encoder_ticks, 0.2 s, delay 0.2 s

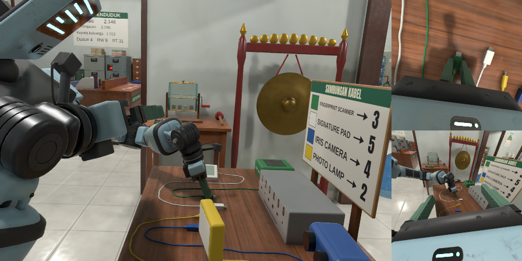R joints 75 29 -6 121 -80 71 -37, 475 -116 332, 19 98 -7, 93 -16 33, 110. L joints 82 51 -48 106 -129 90 50, 579 327 19, 37 6 -93, 16 -99 0, 18. Torso joints 311. Camera 661 -599 428, -13 97 -21, 99 15 4
2901,2375,1979,3426,1141,2853,1623,110,2980,2633,1505,3257,576,3067,2618,18,311

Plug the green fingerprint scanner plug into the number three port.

2901,2375,1979,3426,1141,2853,1622,110,3057,2565,1500,3187,580,3117,2596,0,311
